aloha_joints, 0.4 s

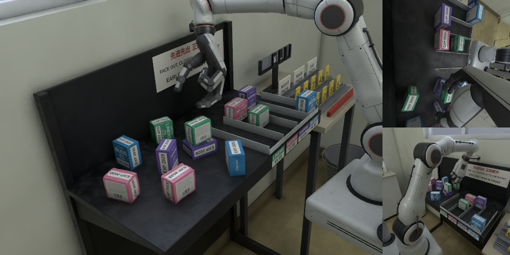R joints -13 21 73 -19 121 92, 585 251 174, 9 76 -64, -58 -49 -65, 66, tips 21 23 177, 34 110 178, 9 110 178, -14 57 93, -30 55 84. Torso joints 447. Base. Camera -262 942 651, 68 -55 -48, -66 -75 -8
[-0.225, 0.371, 1.278, -0.338, 2.108, 1.607, 0.48, 0.021, 0.023, 0.177, 0.034, 0.110, 0.178, 0.009, 0.110, 0.178, -0.014, 0.057, 0.093, -0.030, 0.055, 0.084, 0.447, 0.000, 0.000, 0.000]

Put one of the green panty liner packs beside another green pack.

[-0.161, 0.455, 1.232, 0.023, 2.073, 2.062, 0.48, 0.021, 0.023, 0.177, 0.034, 0.109, 0.178, 0.009, 0.110, 0.178, -0.014, 0.057, 0.093, -0.030, 0.055, 0.084, 0.447, 0.000, 0.000, 0.000]
